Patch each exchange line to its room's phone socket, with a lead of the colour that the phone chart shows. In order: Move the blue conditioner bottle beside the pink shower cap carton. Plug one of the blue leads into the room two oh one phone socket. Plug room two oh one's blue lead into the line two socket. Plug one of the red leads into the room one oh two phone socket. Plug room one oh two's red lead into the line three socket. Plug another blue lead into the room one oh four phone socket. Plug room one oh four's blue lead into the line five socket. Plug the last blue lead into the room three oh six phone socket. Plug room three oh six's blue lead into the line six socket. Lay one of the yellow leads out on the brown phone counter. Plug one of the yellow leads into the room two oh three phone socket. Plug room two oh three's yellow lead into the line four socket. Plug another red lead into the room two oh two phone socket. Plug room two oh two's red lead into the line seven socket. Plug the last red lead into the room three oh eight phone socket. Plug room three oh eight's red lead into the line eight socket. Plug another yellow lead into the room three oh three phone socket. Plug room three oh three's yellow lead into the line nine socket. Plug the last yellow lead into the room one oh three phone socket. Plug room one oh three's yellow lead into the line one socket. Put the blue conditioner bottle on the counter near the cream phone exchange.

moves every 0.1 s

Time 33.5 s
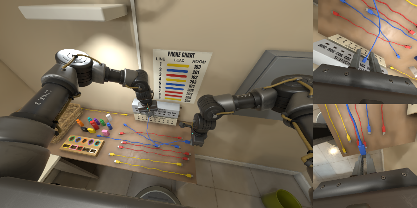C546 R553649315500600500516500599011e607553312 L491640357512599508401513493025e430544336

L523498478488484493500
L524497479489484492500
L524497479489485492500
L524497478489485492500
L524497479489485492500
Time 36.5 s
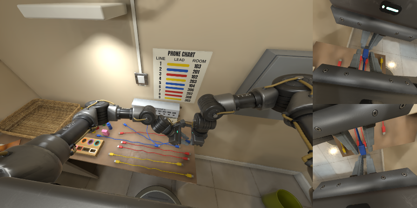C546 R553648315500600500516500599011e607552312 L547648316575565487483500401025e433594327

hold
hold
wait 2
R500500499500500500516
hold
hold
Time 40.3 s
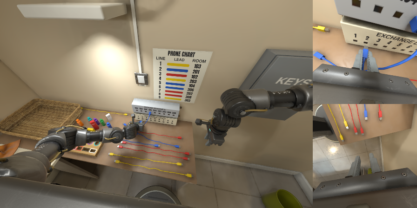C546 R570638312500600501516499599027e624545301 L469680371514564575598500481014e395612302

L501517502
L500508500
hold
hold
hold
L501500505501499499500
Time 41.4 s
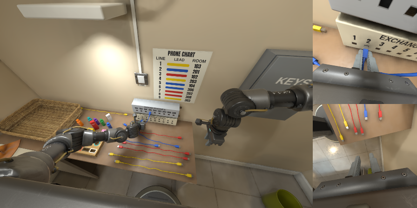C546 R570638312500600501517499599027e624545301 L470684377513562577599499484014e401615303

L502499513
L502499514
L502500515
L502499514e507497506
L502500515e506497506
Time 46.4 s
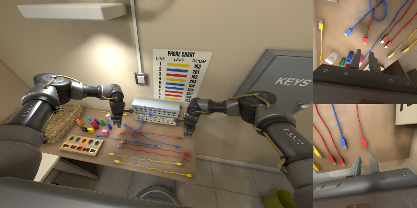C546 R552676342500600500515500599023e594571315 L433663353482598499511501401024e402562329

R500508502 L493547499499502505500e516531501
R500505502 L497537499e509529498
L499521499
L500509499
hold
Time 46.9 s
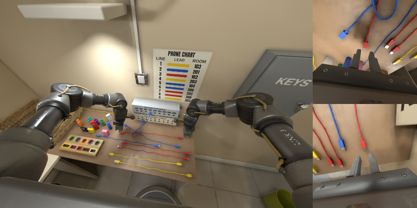C546 R552679343500600500515500599023e593573315 L431679353478597498509500400024e407573329

hold
R500500500
R500501500 L500500500
R500506500 L500505500
R500512500 L501511500
R499521500500499501500 L501521500500499500500
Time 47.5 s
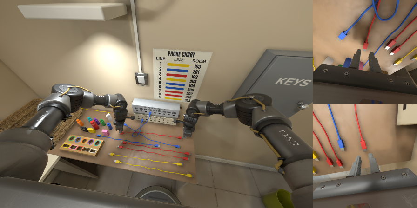C546 R552681343500600500515500599023e592575315 L432681353478597498509500400024e408574329

R500526501 L500526501
R500526500 L500525500
R500519501 L500519500
R500513500 L500513500
R500508500 L500508500
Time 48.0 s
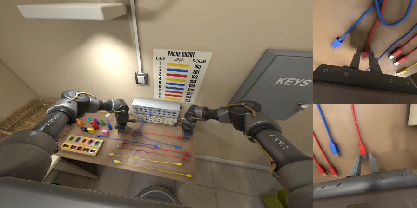C546 R552692343500600500514500599023e589583313 L432691353478597498510500401024e411582328

L500503500
hold
hold
L500500500
R500500500500500500478 L500500500500500500476
hold
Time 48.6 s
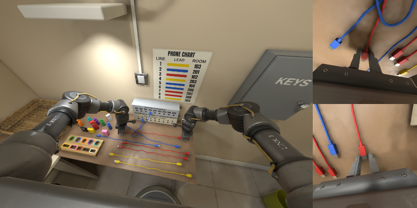C546 R552693343500600500514500599023e589583313 L432692353478598498510500401024e412583328

hold
hold
hold
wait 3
R499492495e502492503 L500493496
R498483490 L499484491
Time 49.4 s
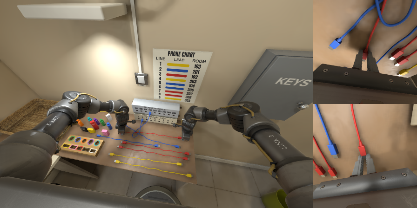C546 R552693343499600500514500599011e589583313 L432692353478597498510500401014e411582328

R497469481 L497470482
R495460472 L496460474500502500500e474472499
R492457462 L495456466500506500500
R490463455 L496460461499511500500
R487470451e506484501 L498468461499516500500
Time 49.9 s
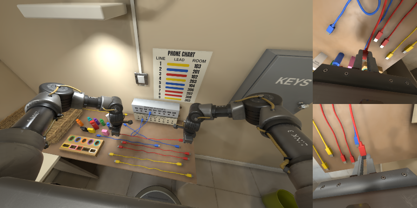C546 R549674328499600501514499599011e598571314 L430673340478598500503501400014e398570326

R485475453 L500475465499519501500
R482478464499501500500 L503482477499520501500e497486501
R480479477 L506486489500520500500e506481505
R481481490 L509490501500520500500e510481507
R484485497 L511492508500520500500
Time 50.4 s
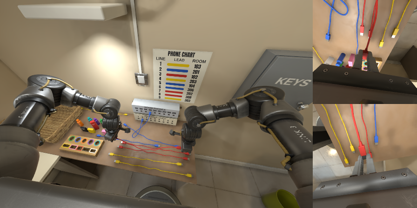C546 R540663312499600500515500599011e595566316 L432664330479597508469501405014e398562327

R487487503 L512492512499520500500
R489489503 L513492513500520500500
R491491504500501499500 L513492513500520500500
R493493504 L513493513500520500500
R493494504 L512493513500520500500
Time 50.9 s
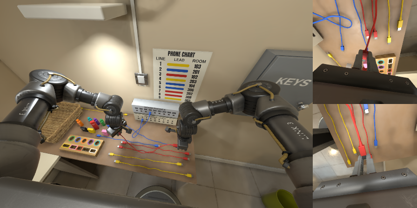C546 R535658313500600500515500599011e589562318 L437661336482597513441500419014e401558329

R494494504 L512493514501520500500
R494494505 L513492514501520500500
R494493505 L513492513500520500500
R493493504 L513492512500521500500
R493494504 L513493512500520499500
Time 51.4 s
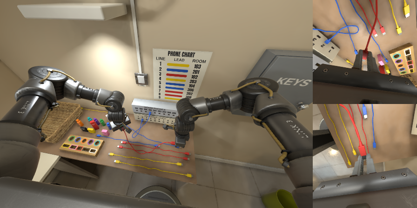C546 R532655316500600500516500599011e586560319 L444657343488597519415500447014e402555330

R494494504 L513493512500520499500
R494494504 L513493513500520500500
R494493504 L512492512501520500500
R494494504500501501500 L513492512501520500500
R494493504 L513492512500520500500
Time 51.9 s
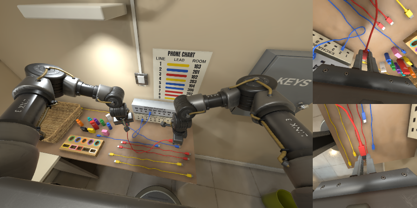C546 R529652318500600500516500599011e584557319 L450653349496597523402500480014e402553330

R494494504 L513493513500520500500
R495495504 L514495518500520499500
R496496503 L514500525500519500500
L515507537500515500500
L513514542500510500500
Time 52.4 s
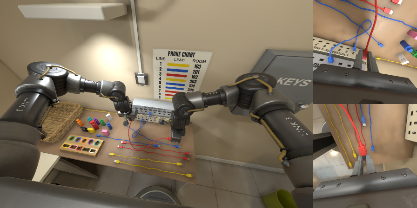C546 R527649320500600500516500599011e582556320 L458653361503597522401500512014e406553331

L509514537
L505511526
L502505512
L500502503501500500500
hold
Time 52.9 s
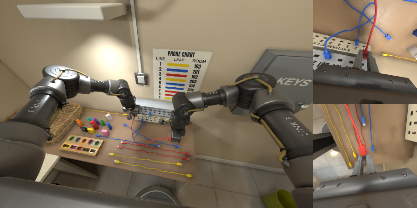C546 R527649319500600500516500599011e582556319 L460657372504597522401500516014e411556332

hold
hold
L501500504
L502500509499500500500
L503500512
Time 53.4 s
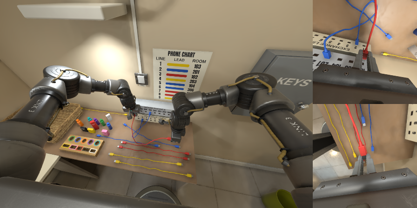C546 R527649320500600500516500599011e582556320 L460657373504597522401500516014e412557333

L503500512
L503500512
L502500512
L502500512
L503500514
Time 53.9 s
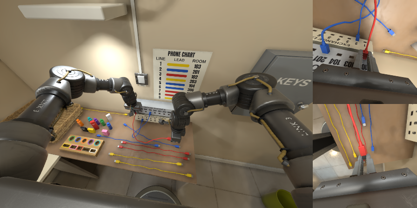C546 R527649320500600500516500599011e582556320 L461657379504598521401500516014e416558334

L503500514
L503501515
L502501512
hold
L501501508
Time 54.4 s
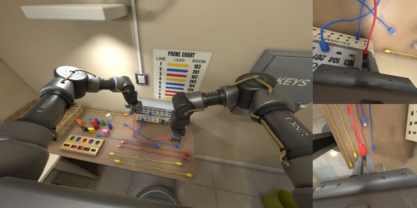C546 R527649320500600500516500599011e582556321 L462657382503598520401500517014e419558336

L501501505
L500501501
L500501498e496495499
L500501497e498497500
R500500500
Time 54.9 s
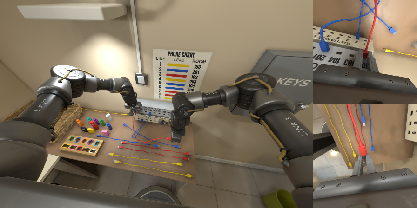C546 R527650320500600500516500599011e582556320 L461658380504597522401500516014e417557334

hold
L500500497
hold
L500500497499500500511
hold
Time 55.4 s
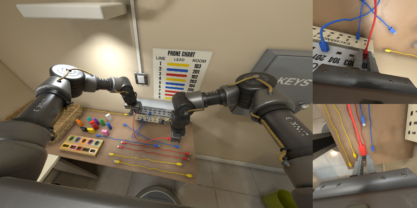C546 R526649319500600500516500599011e582556319 L461657379504597522401500516021e416556334

L500500497
hold
L500496499
L500489496
L498478488499499499500
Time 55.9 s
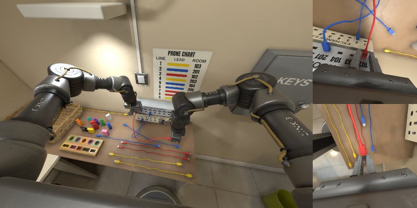C546 R526649319500600500516500599011e582556319 L461654378504598521401500516025e415555333

L497466478497496498500
L497463470494491496500
L502467466491488494500
L509478467489485493500
L517488473488485493500
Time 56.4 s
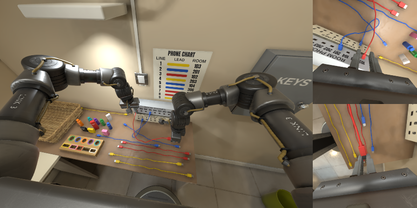C546 R527649320500600500516500599011e582556320 L462640365509599512400509501025e406547331

L522495477488484492500
L525498478488484492500
L524498478489484492500
L524497478489485492500e500505501
L523497478489485492500e499506500
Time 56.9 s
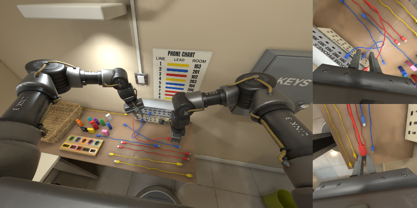C546 R526649320500600500516500599011e582556320 L473639354521598498406519471025e406550331

L525497479489485492500
L524498479489485492500
L524497480489485492500
L524496480489485492500
L524496480489485492500
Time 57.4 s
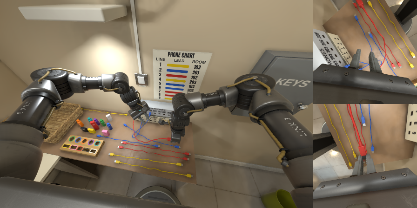C546 R526650320499600500516500599011e582557320 L486638344536592487421523444025e405557331

L525496479489484492500
L525496479489484492500
L524496480489485492500
L524497480488485492500
L524496481489485492500
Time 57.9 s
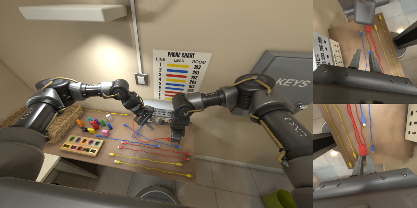C546 R526650320500600500516500599011e582557320 L499636333554582482445518419025e403566329

L524496481489485492500
L524496481489485492500
L524496480489484492500e498519496
L524500482489484492500
L524508485489485492500
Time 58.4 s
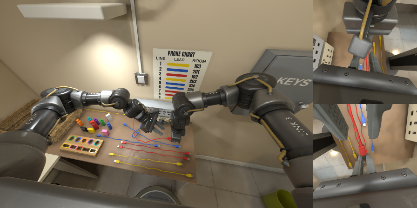C546 R527649320500600500516500599011e582556320 L510634324567572484468509406025e402575327

L523517490491487493500
L520526494493489494500
L517527497495493496500
L513524498
L509517499
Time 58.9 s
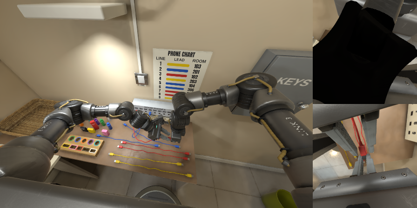C546 R527649320500600500516500599011e582556320 L520645321576564487484500401025e406590323

L505513498
L502507500
hold
L500500500
hold
L501499500500499500475
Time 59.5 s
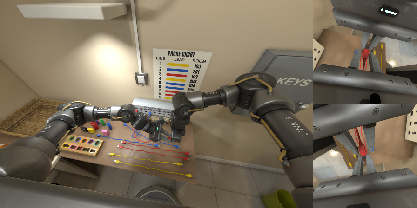C546 R527649320500600500516500599011e582556320 L521648321576564487483500401025e407592322

hold
L500500500500500500500
L500500501
hold
hold
R500500499500500500516
